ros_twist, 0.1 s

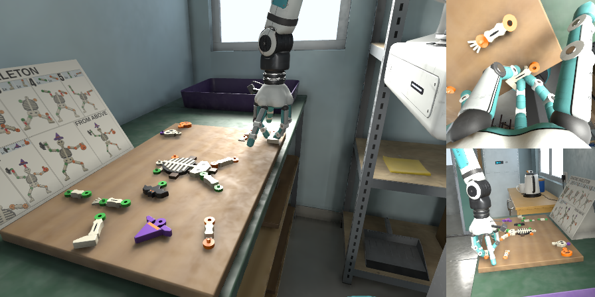R 405 -227 42, 0 0 -100, -100 2 0, 13, tips 0 -15 147, 106 -34 135, 9 12 146, -8 12 147, -108 -35 133. Base. Camera 270 527 325, 33 -86 -39, -94 -35 -4

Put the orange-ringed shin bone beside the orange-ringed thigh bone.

twist: {linear: {x: -0.001, y: 0.004, z: 0.056}, angular: {x: 0.00, y: 0.00, z: 0.00}}
gripper: {position: 0.000}
thumb: {thumb_x: 0.000, thumb_y: 0.000, thumb_z: 0.000}
index: {index_x: 0.000, index_y: 0.000, index_z: 0.000}
middle: {middle_x: 0.000, middle_y: 0.000, middle_z: 0.000}
ring: {ring_x: 0.000, ring_y: 0.000, ring_z: 0.000}
little: {little_x: 0.018, little_y: 0.006, little_z: 0.010}
cmd_vel: {linear: {x: 0.000, y: 0.000}, angular: {z: 0.00}}
